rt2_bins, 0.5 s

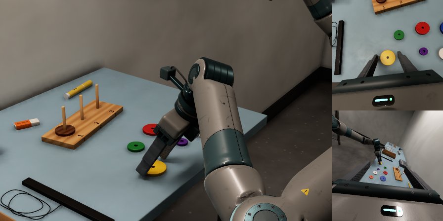R 634 -46 324, -9 97 -23, 95 15 27, 128. L 558 443 23, 49 7 -87, 13 -99 0, 73. Camera -57 1168 607, 56 -70 -44, -77 -63 2

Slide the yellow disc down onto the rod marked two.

0 128 128 128 128 128 128 0 128 128 128 128 129 128 189
